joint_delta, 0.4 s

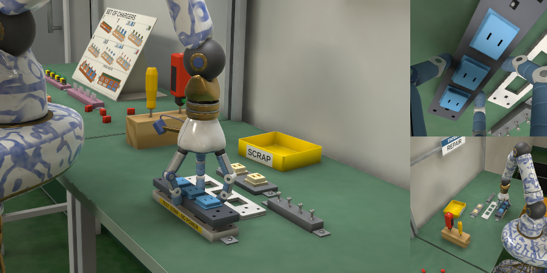R joints 64 36 -4 124 6 21 -48, 204 -343 41, 0 1 -100, 91 -42 -1, 66, tips 0 -46 147, 32 21 146, -33 21 146. Torso joints 589. Base. Camera -674 -937 467, 80 53 -28, 56 -83 3

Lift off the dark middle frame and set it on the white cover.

R499491498501499509501485t500514498i495490498m505490498 B500500500
